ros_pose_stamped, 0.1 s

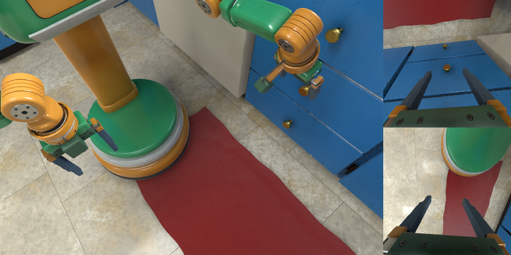R 255 -147 457, 0 0 -100, 0 100 0, 80. L 410 336 465, -3 43 -90, -100 0 3, 80. Camera 573 -64 931, -44 24 -87, 61 79 -9
right_pose: {position: {x: 0.2547, y: -0.1467, z: 0.4574}, orientation: {x: 0.000, y: -1.000, z: -0.002, w: 0.002}}
right_gripper: {position: 0.0800}
left_pose: {position: {x: 0.4095, y: 0.3356, z: 0.4646}, orientation: {x: -0.687, y: 0.693, z: 0.165, w: 0.145}}
left_gripper: {position: 0.0800}

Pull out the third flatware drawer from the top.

right_pose: {position: {x: 0.2551, y: -0.1467, z: 0.4368}, orientation: {x: 0.000, y: -1.000, z: -0.002, w: 0.002}}
left_pose: {position: {x: 0.4099, y: 0.3355, z: 0.4438}, orientation: {x: -0.687, y: 0.693, z: 0.165, w: 0.145}}
